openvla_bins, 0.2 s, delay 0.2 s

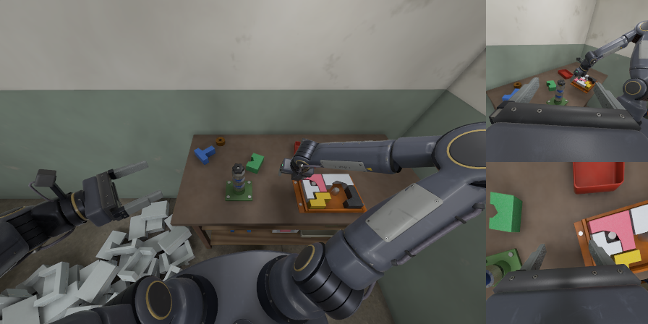R 207 56 736, 4 35 94, 98 16 -10, 85. L -230 42 422, 80 -38 47, 60 55 -58, 110. Camera 701, 0 -63 -77

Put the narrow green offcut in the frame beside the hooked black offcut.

104 106 146 129 136 137 197 128 128 128 128 128 128 255
